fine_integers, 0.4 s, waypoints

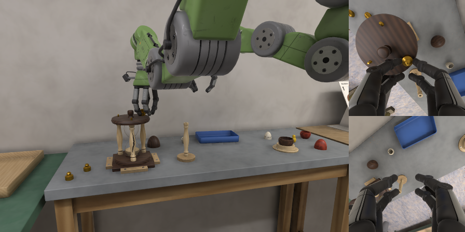R 543 -194 262, 0 0 -100, -80 -60 0, 37, tips 18 -27 147, 18 26 147, -18 26 147, -18 -26 147. L 597 30 187, 0 0 -100, 53 -85 0, 19, tips 18 18 147, 18 -17 147, -18 -12 145, -18 12 145. Base. Camera -131 440 334, 79 -58 -20, -60 -80 -1
54281,-19428,26172,-28046,14061,2,3655,1842,-2655,14669,1842,2600,14674,-1842,2601,14674,-1842,-2598,14673,59696,3046,18675,30175,8566,1,1941,1805,1827,14710,1842,-1714,14676,-1842,-1199,14504,-1842,1167,14495,0,0,0

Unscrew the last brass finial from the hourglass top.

54287,-19465,26163,-28051,14064,4,3691,1842,-2673,14672,1842,2633,14681,-1842,2634,14681,-1842,-2632,14681,60733,2341,18690,24926,19077,-7,376,1881,646,14304,1842,-487,14168,-1842,-486,14247,-1842,554,14239,-5,4,0
